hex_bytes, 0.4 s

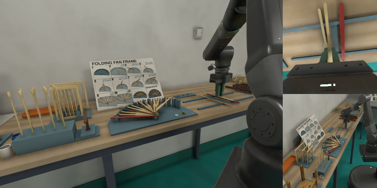R 430 230 723, -1 100 0, 95 1 30, 13. Base. Camera 266, -2 27 96, 100 6 0

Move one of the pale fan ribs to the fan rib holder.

8138B78FA7FF80278AEAD800800800
